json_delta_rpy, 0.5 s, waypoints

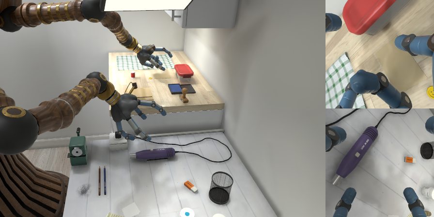R 682 -242 957, 66 -1 -75, -2 -100 0, 136, tips 0 -78 179, 97 0 179, 0 78 179, -78 0 179. L 864 385 982, 79 0 -61, 0 -100 1, 70, tips 0 45 179, 85 0 179, 0 -45 179, 26 0 113. Camera 568 -1139 1582, 18 84 -51, 98 -18 4

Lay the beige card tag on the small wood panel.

{"right": {"position": {"x": -0.7, "y": -23.7, "z": -17.7}, "rotation": {"roll": -0.1, "pitch": 0.0, "yaw": -0.1}, "index": {"index_x": -8.9, "index_y": 0.0, "index_z": 0.1}, "middle": {"middle_x": 0.0, "middle_y": 0.3, "middle_z": 0.0}, "ring": {"ring_x": -0.4, "ring_y": 0.0, "ring_z": 0.0}}, "left": {"position": {"x": 0.8, "y": -2.4, "z": -5.5}, "rotation": {"roll": 0.2, "pitch": -0.1, "yaw": -0.1}, "thumb": {"thumb_x": 0.0, "thumb_y": -0.1, "thumb_z": 0.0}, "index": {"index_x": -0.3, "index_y": 0.0, "index_z": 0.0}, "middle": {"middle_x": 0.0, "middle_y": 0.3, "middle_z": -0.1}, "ring": {"ring_x": 0.1, "ring_y": 0.0, "ring_z": 0.0}}}
